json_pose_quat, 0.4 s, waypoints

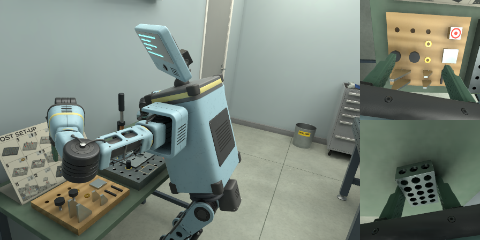R 590 -473 -14, 13 -31 -94, 92 39 0, 50. L 378 407 207, 14 -3 -99, -21 -98 0, 80. Base. Camera -402 1018 719, 40 -85 -35, -89 -45 6
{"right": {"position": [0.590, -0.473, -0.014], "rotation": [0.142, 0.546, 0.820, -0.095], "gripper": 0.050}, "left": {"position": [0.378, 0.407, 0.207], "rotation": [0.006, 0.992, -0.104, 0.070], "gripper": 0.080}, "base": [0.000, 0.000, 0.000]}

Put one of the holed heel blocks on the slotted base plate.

{"right": {"position": [0.586, -0.468, -0.003], "rotation": [0.140, 0.560, 0.811, -0.098], "gripper": 0.040}, "left": {"position": [0.379, 0.407, 0.207]}}
